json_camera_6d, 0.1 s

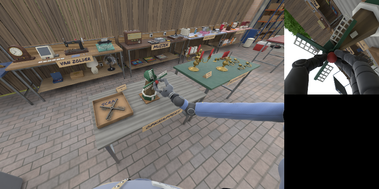R 136 -107 842, -47 -59 65, -59 76 27, 17, tips 0 -22 176, 15 17 177, -15 18 177. Base. Camera 767, 0 -74 -68
{"arm": {"position": [0.136, -0.107, 0.842], "rotation": [0.657, 0.260, 0.707, -0.589, 0.763, 0.267], "gripper": 0.017, "thumb": [0.000, -0.022, 0.176], "index": [0.015, 0.017, 0.177], "middle": [-0.015, 0.018, 0.177]}, "base": [0.000, 0.000, 0.000]}

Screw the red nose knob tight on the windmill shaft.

{"arm": {"position": [0.135, -0.107, 0.841], "rotation": [0.364, 0.549, 0.752, -0.805, 0.592, -0.043], "gripper": 0.002, "thumb": [0.000, 0.004, 0.164], "index": [0.015, -0.001, 0.169], "middle": [-0.015, -0.001, 0.170]}, "base": [0.000, 0.000, 0.000]}
